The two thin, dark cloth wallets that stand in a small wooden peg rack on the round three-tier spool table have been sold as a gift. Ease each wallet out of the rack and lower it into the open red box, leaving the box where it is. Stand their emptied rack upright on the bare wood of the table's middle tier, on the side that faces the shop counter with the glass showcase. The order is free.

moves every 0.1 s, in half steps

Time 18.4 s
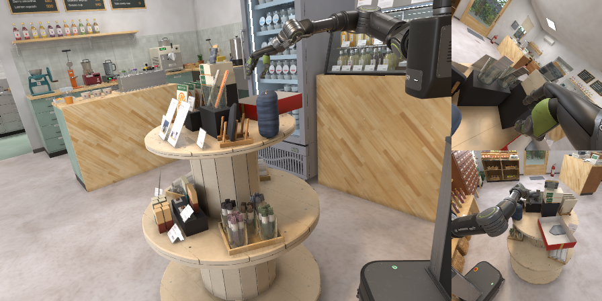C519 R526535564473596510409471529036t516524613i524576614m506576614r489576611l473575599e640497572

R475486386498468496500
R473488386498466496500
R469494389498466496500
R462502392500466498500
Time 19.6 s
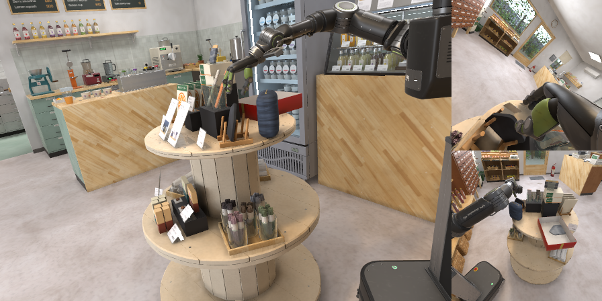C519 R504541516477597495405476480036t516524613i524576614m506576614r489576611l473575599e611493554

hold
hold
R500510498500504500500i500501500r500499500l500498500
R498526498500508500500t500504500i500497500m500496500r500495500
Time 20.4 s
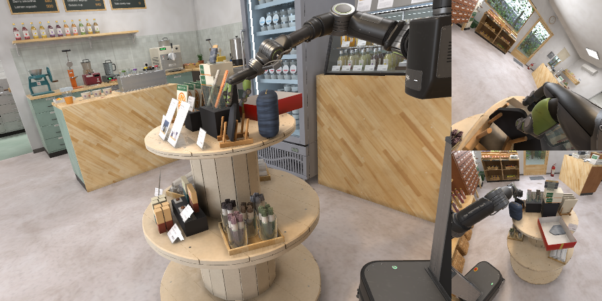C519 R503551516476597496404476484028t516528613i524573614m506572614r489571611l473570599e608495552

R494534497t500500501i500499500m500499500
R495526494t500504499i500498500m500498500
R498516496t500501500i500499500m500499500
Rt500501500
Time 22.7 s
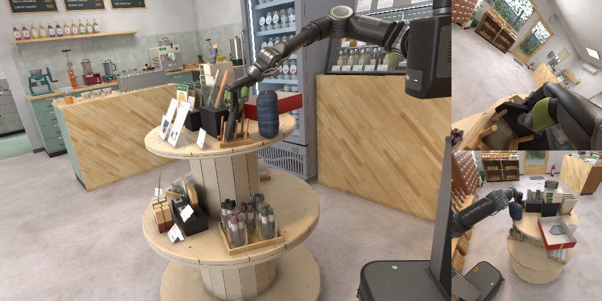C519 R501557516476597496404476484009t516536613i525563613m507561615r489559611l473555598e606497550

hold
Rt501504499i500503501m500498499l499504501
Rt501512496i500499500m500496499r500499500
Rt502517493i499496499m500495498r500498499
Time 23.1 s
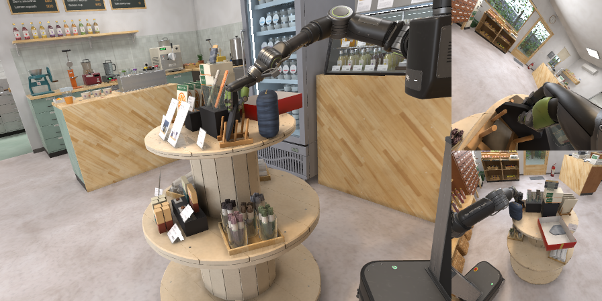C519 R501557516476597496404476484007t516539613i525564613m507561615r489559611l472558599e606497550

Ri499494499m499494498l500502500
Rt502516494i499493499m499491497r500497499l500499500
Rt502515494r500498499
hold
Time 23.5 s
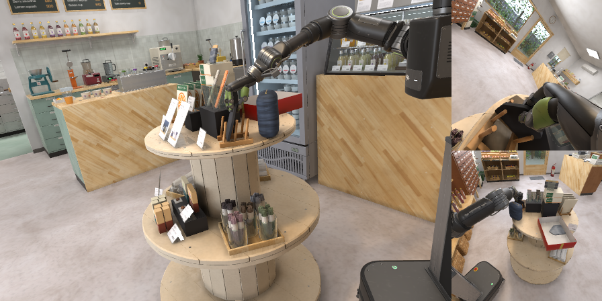C519 R501557516476597496404476484005t516539613i524561612m506560615r489558611l472558599e606497550

Ri500496499
Rr500499500
hold
R504486498
R508466499
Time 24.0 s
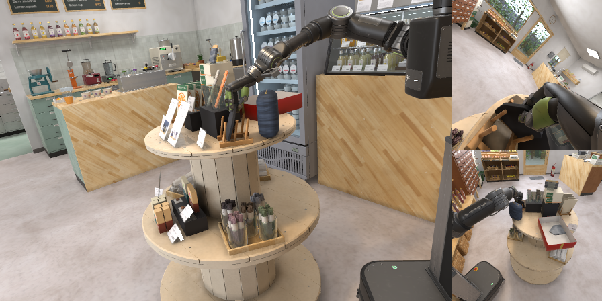C519 R501557516476597496404476484005t516539613i524561612m506560615r489559611l472558599e606496551

R512442499
R518422498
R520412498
R522406501500502500500
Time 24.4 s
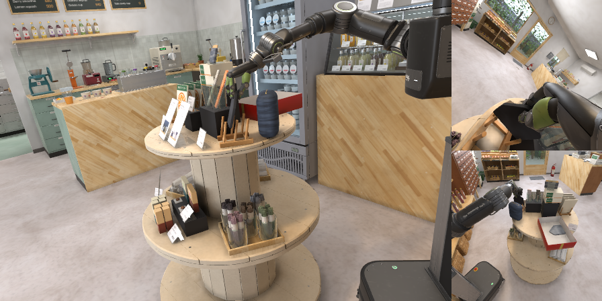C519 R503546516476597496404476484005t516539613i524561612m506560615r489559611l472558599e610492553

R529402505500506500500
R537394510502514500500
R545392521502520500500
R549400539500524502500
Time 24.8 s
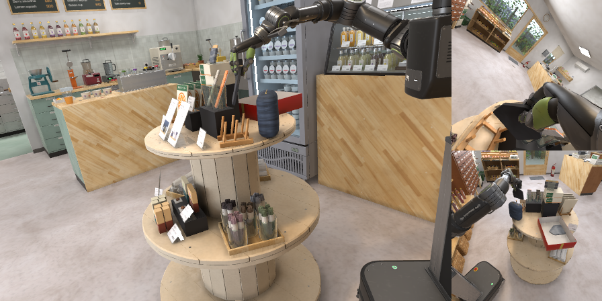C519 R510523519475597498403475492005t516539613i524561612m506560615r489559611l472558599e618485555

R549426563500526502500
R546458589500530504500
R544484606503532506500
R541498612503532508500
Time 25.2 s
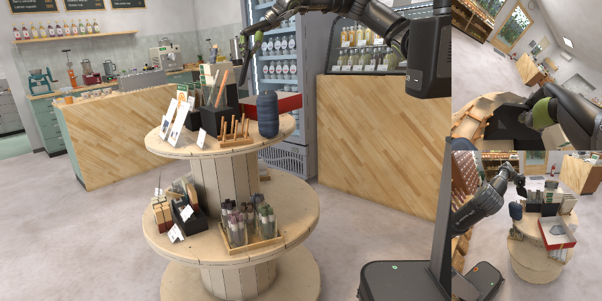C519 R519513535473596503405472511005t516539613i524561612m506560615r489559611l472558599e629484561

R539504610503530508500
R539508610503530506500
R539510610503530506500e543548539
R539514610503530506500e535564540
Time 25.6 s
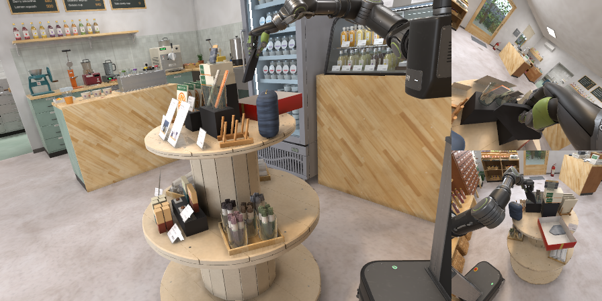C519 R527514557469595510410467529005t516539613i524561612m506560615r489559611l472558599e639490569

R535520611503530506500e532566535
R533528611503530506500e529566529
R530532607505528506500t502515494m500491496r500498499e529562523
R530540605505528506500
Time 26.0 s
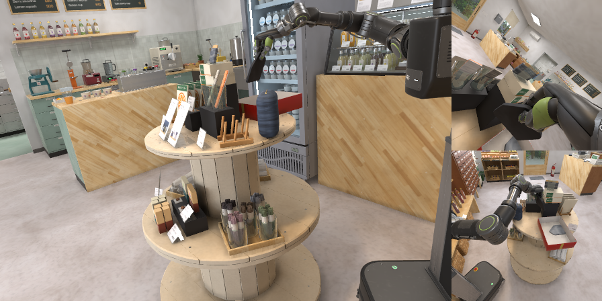C519 R533519577468593517418464544005t516539613i524561612m506560615r489559611l472558599e645504575

R528544604505526506500
R526548604504526504500
R524548604504526504500
R524550602507526505500
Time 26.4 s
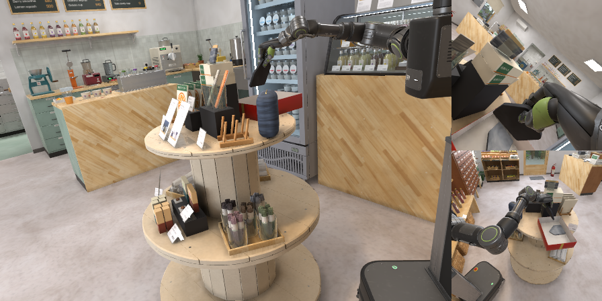C519 R539529601469592526429460558005t516539613i524561612m507559615r489558610l472558599e649512577

R525550600507526505500
R525552598507524505500
R521554582507520505500
R517562560507514507500
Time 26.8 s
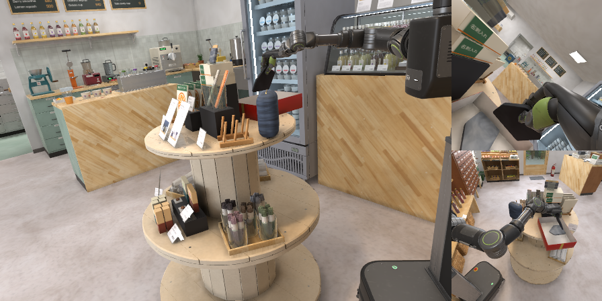C519 R543540620471589534441455567005t516539613i524561612m507559615r489558610l472558599e651516577

R512566535509508509500
R510566515511504509500t501515495r499500500
R506564503511502509500
R504560502511500509500
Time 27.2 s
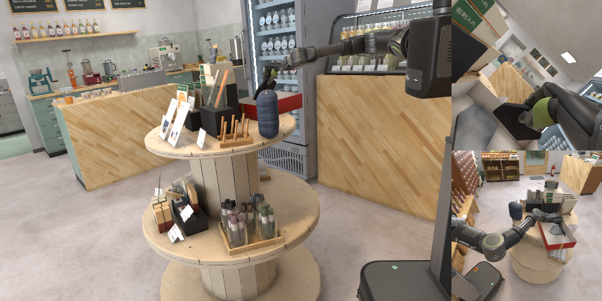C519 R545551626468586540446448567005t516539613i524561612m507559615r488558611l472558599e652519577

R504558502509500507500
R504552502507500507500
R504536500505500506500
R502516498
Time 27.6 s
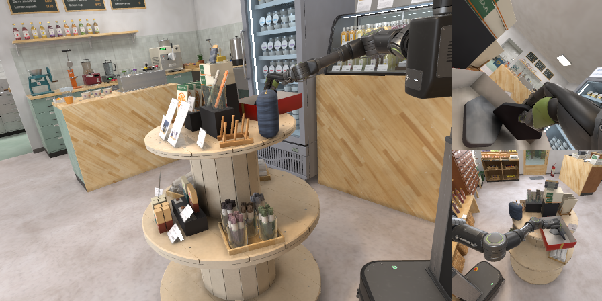C519 R546563627463581545449442563005t516539613i524561612m507559615r488558611l472558599e651519577

R502504498502500500500
R500500498
Rt502515494i500497499m499490495r501500500
R500502498t501512496m499493497
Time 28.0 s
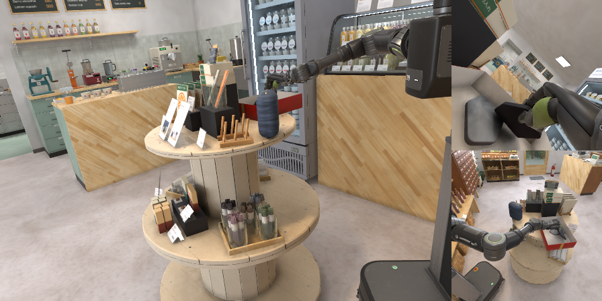C519 R546564626463581546449441563005t516539613i524561612m507559615r488558611l472558599e651519577

R503510494496500496500t500504499i500499500m499497499r500499500
R505518489491500493500t500499500i500501500m500501500r499500500
R505524489487500489500i500502501m500502500r499502500l500502500
R503528494485500488500t500499499i500503500m500502500r500503500l500503500
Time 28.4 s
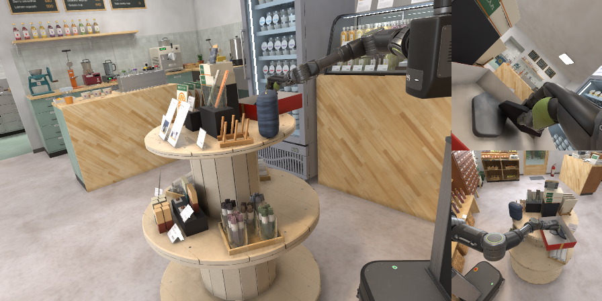C519 R547566625466584542447446565010t516534614i525561612m507561615r488559611l472558599e651519577

R502528498482500486500t500500499i500504501m500502500r500504500l500504500
R500530498480500484500t500498499i500506501m500506500r500506500l500509501
R500532498478500482500t500494498i500511501m500512499r500511501l499514501
R498532498478500480500t500490498i500516500m499517498r500516501l499517500
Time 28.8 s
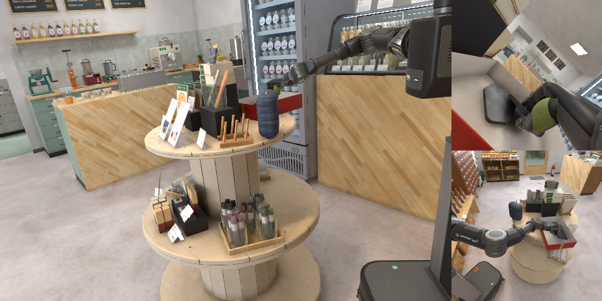C519 R547571624473591532443458571023t516529614i525568614m507567615r488564611l472562599e647516577

R496532502478500480500t501484498i499522499m499520498r501514501l500517498
R496528502480500482500t501478498i499527496m499519499r501518500l500517497
R501516494486500487500t501474497i500529492m500515500r501517500l500516495
R508502483t500481500i501516496m500512501r500521498l499516494
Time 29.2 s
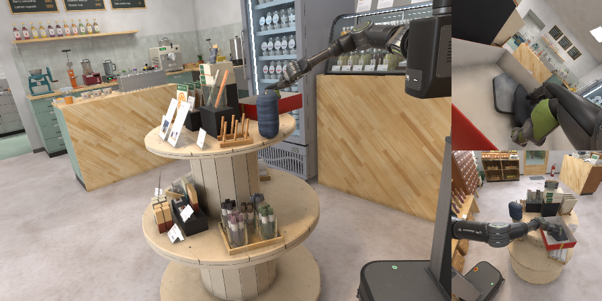C519 R547579625485597519439476575064t517511612i524592612m506589613r489583612l472581598e640511575

R516490478t499490501i501505498m500511500r500516498
R518480478t499498502i501499500m500507500
R512464483m500504500l499505497
R504446485t500502501l499505497
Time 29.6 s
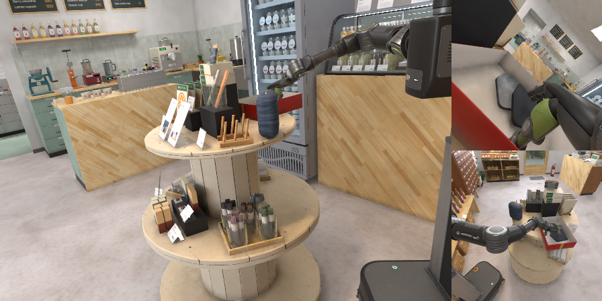C519 R550575621486597518439477576083t516496613i525601609m507602614r489602610l472592594e646514577

R495428476504496500500l499505497
R490414463510492497500l499505497
R486404451513488494500
R485400443515488492500
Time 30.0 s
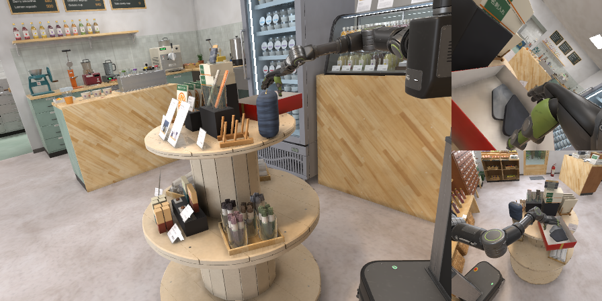C519 R548560615487597522435474572083t516498613i525601609m507602614r489602610l471594593e650515577

R485400435517486492500
R481408426519486492500
R478422414519484492500
R475438402521484492500
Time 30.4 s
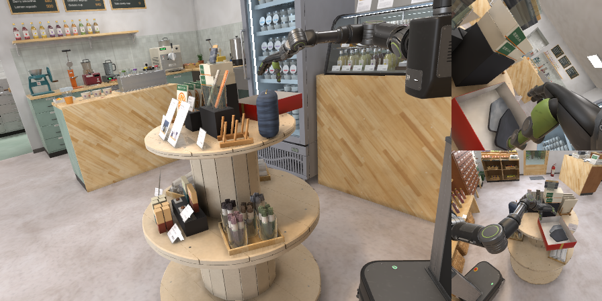C519 R545542601489594533427470561083t516498613i525601609m507602614r489602610l471595592e648509576

R472456393521484492500e466452486
R471472387521484492500e460450480
R471486383519482492500
R471490383519482494500
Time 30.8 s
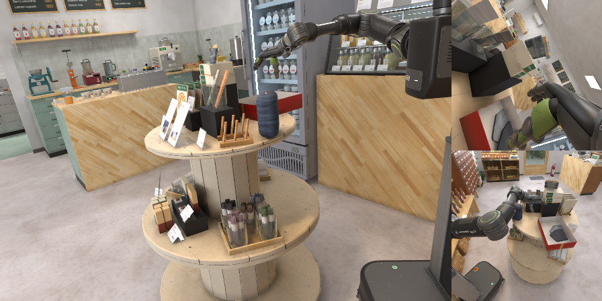C519 R539535580490588545419466548083t516498613i525601609m507602614r489602610l471595592e640498572

R473492382519484492500
R470492381519484492500
R471494383521484492500
R469494383521482494500
